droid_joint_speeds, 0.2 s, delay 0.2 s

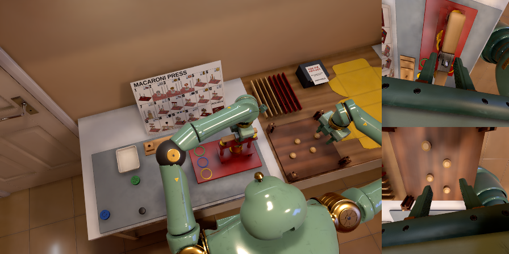R joints 130 86 -109 122 -124 121 -109, 385 -408 182, 0 0 -100, -97 -23 0, 50. L joints 128 1 -100 82 151 -104 21, 463 -55 254, 0 0 -100, -100 -3 0, 32. Torso joints 254. Base. Camera 75 193 1240, 43 -6 -90, -26 -96 -5

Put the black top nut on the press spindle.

[0.00, 0.00, 0.00, 0.01, 0.00, 0.00, 0.00, 0.54, 0.15, 0.00, 0.05, -0.11, 0.22, -0.18, 0.00, 0.71, 0.000, 0.000, 0.000, 0.00]
